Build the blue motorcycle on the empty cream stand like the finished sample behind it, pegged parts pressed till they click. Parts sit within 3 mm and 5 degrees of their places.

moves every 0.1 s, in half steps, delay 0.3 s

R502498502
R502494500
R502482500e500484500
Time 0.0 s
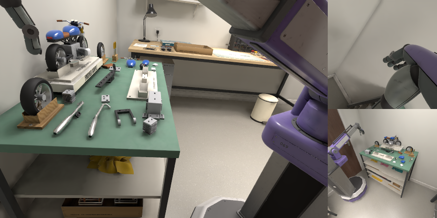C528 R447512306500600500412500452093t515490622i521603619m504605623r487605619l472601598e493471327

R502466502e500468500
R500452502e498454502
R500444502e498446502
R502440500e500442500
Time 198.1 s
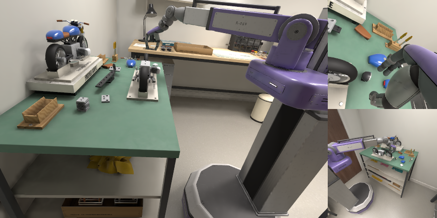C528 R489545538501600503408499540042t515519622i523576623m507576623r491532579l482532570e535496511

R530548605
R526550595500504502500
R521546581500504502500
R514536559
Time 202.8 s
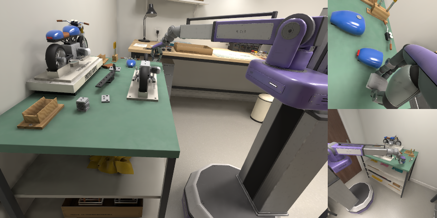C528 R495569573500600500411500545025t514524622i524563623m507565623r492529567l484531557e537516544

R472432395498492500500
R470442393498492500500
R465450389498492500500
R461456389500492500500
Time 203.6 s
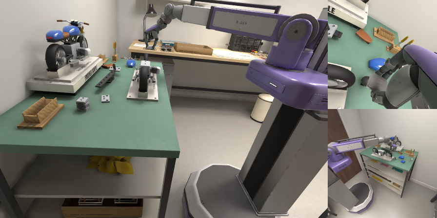C528 R484541532500600500406500535025t514524622i524563623m507565623r492528565l484530556e531492509

R455484382500492500500
R455490384498492500500
R455496382498494500500
R457500384498494500500
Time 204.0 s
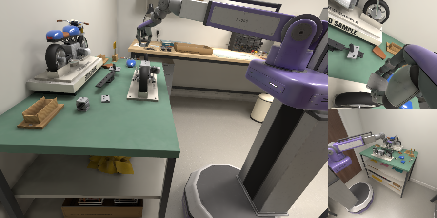C528 R476536508500600500405500531025t515524622i524563623m507564623r492529564l484531556e525488490

R455502384498494502500
R455506384500494502500
R455510384500492500500
R455516386498492500500
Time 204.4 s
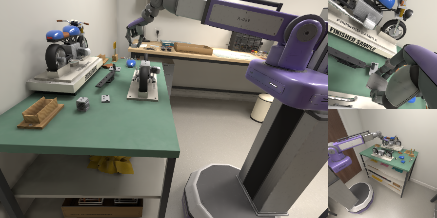C528 R466535484500600500404500527025t515524622i524563623m507564623r492529564l483530556e517487470

R455518386498494502500
R457522386498494502500
R459526388498492500500
R459530388498492500500
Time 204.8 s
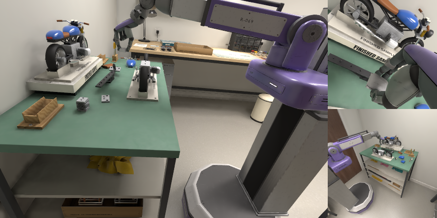C528 R457537459500600500402500522025t515524622i524563623m507564623r492529564l483530556e510489451

R457532388500494502500
R459538390500494502500
R462542391498492502500
R464546393498492500500
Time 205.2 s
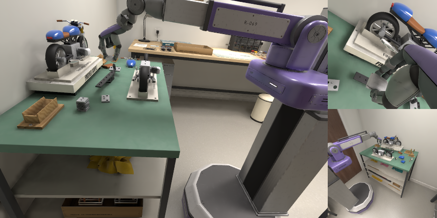C528 R448543435500600500402500517025t515524622i524563623m507564623r492529564l483530556e501494433

R466550395498492500500
R468550405498494502500
R477550423500494502500
R486544447
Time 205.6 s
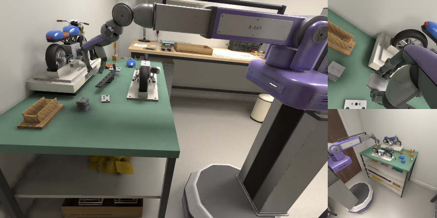C528 R440552412500600500401500513025t515524622i524563623m507564623r492529564l483530556e493501414

R495538474
R498526494
hold
hold
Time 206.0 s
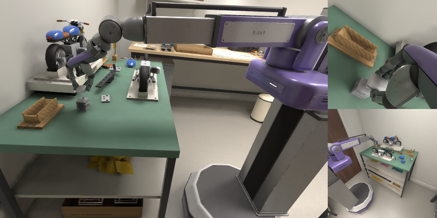C528 R434563395499600501400499509025t515524622i524563623m507564623r492529564l483530556e488511401

Rm499494498
hold
R502498502
hold
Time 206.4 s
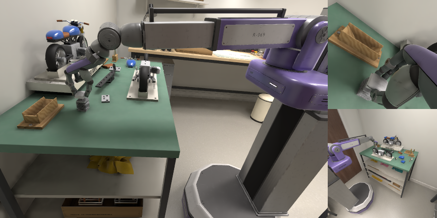C528 R434567394499600500400499509025t515524622i524563623m506564623r492529564l483530556e487514400

R504498504
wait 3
R502500504498498500500
R500502504496498498500
R500504504
R502504502t501517495m500494498
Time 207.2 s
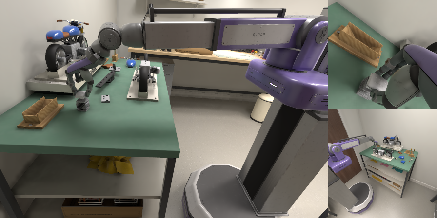C528 R434567394499600500400499509025t515524622i524563623m506564623r492529564l483530556e488514400

R502506502
R502506502
R502506502
R502506502
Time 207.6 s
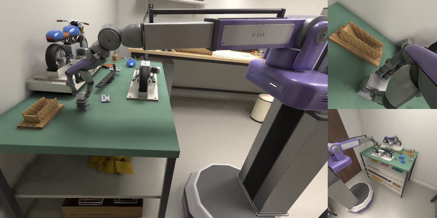C528 R434568394500600498400500508025t515524622i524563623m506564623r492529564l483530556e487515401

hold
hold
Rt502513497i499494499m500495498r500500499
Rt501504499i500498499m500498499
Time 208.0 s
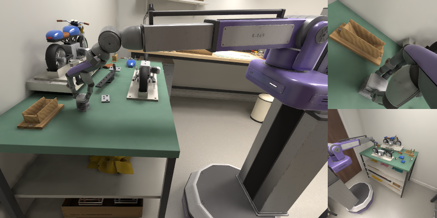C528 R434570394500600498400500508025t514524622i524562623m506565623r492529564l483530556e487516401

Rt500499500i500501500m500501500r499500500l500500499
Rr499500500l500500499
Ri500501500m500501500r500500499l500500501
Rt500499500i500501500m500501500r501500500l500500501
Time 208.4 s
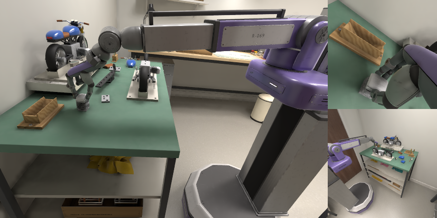C528 R434570394500600498400500508026t514523622i524563623m506565623r492529564l483530556e487516401

Rt500497500i500503500m500503500
Rt500494500i500509500m500508500r500500503l500500502
Rt501496500i500510500r499500503l500500509
Rt501499500r499501509l500500507
Rt501502500i500503499l500501510
Rt500503500r499501504
